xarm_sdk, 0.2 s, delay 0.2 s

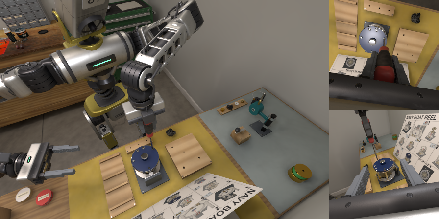R 367 -240 237, 44 88 -18, 89 -45 0, 66. L 426 3 261, 0 0 -100, 23 97 0, 29. Base. Camera 716 -120 692, -55 37 -75, 60 80 -5
right.set_servo_cartesian([366.6, -239.6, 236.7, 179.2, -79.9, 64.2])
right.set_gripper_position(507)
left.set_servo_cartesian([426.5, 2.8, 261.4, 180.0, -0.2, 166.9])
left.set_gripper_position(224)
base.move(0.0, 0.0, 0.0)

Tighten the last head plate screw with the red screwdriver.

right.set_servo_cartesian([366.6, -239.5, 236.7, 179.2, -79.9, 64.2])
left.set_servo_cartesian([426.2, 4.3, 262.0, 179.9, -0.1, 218.9])
left.set_gripper_position(0)
